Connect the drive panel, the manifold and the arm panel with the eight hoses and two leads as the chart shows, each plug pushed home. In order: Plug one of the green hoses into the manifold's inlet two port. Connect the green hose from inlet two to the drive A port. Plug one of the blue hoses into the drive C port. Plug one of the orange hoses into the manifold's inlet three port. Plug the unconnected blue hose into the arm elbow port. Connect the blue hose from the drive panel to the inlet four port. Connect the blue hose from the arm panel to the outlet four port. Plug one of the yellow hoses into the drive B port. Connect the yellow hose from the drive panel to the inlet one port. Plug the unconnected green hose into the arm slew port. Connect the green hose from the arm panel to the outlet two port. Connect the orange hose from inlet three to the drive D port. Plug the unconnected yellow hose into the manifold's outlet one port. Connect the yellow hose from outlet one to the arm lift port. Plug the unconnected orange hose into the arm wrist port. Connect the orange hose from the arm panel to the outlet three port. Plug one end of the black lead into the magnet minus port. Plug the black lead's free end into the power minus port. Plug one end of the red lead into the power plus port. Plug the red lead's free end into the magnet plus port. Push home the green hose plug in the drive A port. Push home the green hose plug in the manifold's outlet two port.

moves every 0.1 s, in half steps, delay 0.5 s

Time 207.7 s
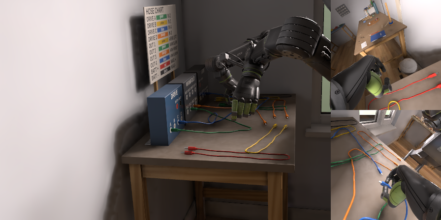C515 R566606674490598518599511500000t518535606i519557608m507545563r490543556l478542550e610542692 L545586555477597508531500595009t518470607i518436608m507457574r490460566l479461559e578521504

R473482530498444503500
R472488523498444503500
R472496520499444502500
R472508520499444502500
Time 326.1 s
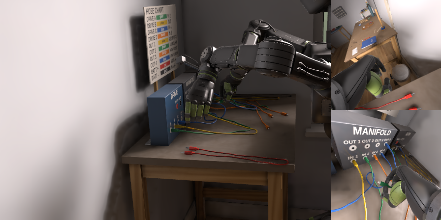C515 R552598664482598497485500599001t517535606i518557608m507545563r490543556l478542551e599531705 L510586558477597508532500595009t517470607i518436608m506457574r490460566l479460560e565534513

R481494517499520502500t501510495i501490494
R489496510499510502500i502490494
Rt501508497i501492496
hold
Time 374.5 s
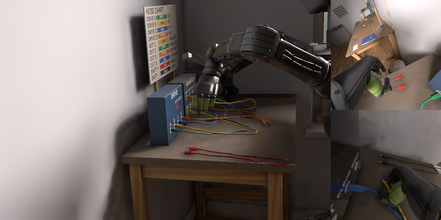C515 R564620750477596518562500579008t518530607i518563608m507544574r490540566l479540559e629548735 L516586578477597508531500595010t518470606i518435608m507457574r490460566l478461559e560526528

Rm500500497r500500497
Rt501514494i501487493m500500497r500500497l501501498
Rt501514493m500500497l500500498
Rt501514493i503486492m500500497r500500497l500500498
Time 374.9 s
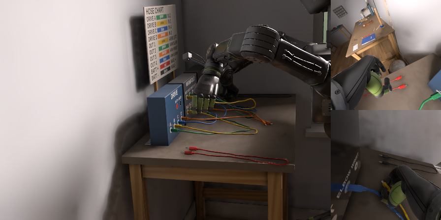C515 R564620750477596518562500579005t518531606i518559607m507544574r490540566l479540559e629548735 L516586578477597508531500595010t518470606i518435608m507457574r490460566l478461559e560526528

Rt501515492i502485491m500500497l500500498
Rm500500497r500500497l500501498
hold
Ri502485491m500501497r500501498l500501498
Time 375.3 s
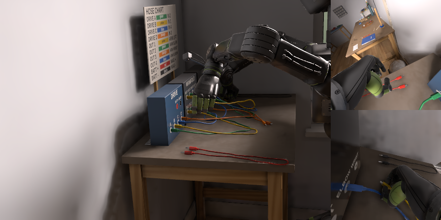C515 R564620750477596518562500579000t518535605i519557607m507544569r490540562l479540556e629548735 L516586578477597508531500595010t518470606i518435608m507457574r490460566l478461559e560526528

hold
hold
R503496499r499501499l500501499
R503490499
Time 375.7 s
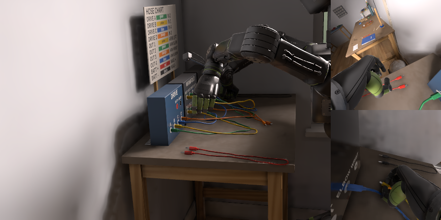C515 R564620750477596518562500579000t518535606i520557608m507544566r491540559l479540553e629548735 L516585578477597508531500595010t518470606i518435608m507457574r490460566l478461559e560526528

R501474498500498500500
R499458495500496500500t502516491r500502499
R495440488497492501500
R492430479496488502500
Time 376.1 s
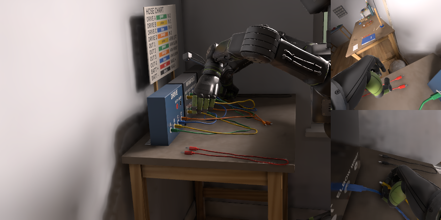C515 R564620750477596518562500579001t518535606i519556608m507545563r491541557l479541551e629548735 L516586578477597508531500595010t518470606i518435608m507457574r490460566l478461559e560526528

R486436464494478503500
R485454451491470504500
R482482448489466503500
R481510449489466503500
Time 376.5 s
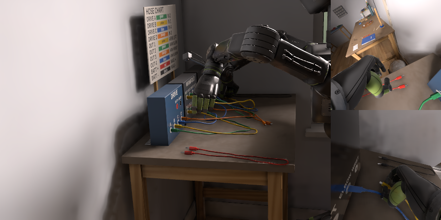C515 R565615750477596518561500580000t518535606i519556608m507545563r490542556l478542551e630546735 L516585578477597508531500595010t518470606i518435608m507457574r490460566l478461559e560526528

R483528458492472502500
R487530471495482501500
R492520486497490501500
R494508494
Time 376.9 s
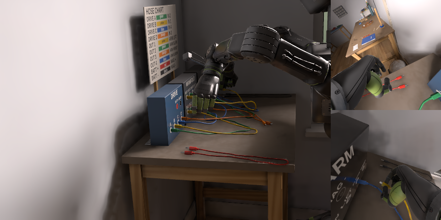C515 R562603742473596509547505588000t518535606i519556608m507545563r490543556l478542551e634542735 L516585578477597508531500595010t518470606i518435608m507457574r490460566l478461559e560526528

hold
R500498500499500502500
hold
R503498499
